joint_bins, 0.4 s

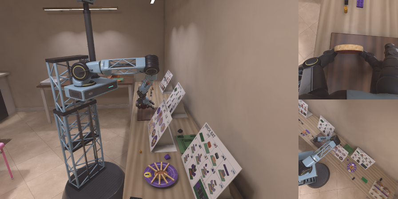R joints -27 83 49 115 41 -20 -41, 159 629 59, -30 49 -82, 82 57 4, 64, tips 0 -45 176, 30 111 168, 0 43 178, -30 111 168. Torso joints 719. Base. Camera 1153 -839 792, -50 80 -34, 85 52 -2

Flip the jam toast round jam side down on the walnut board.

133 136 129 126 118 128 127 81 128 128 128 128 128 128 128 128 128 128 128 128 128 128 128 128
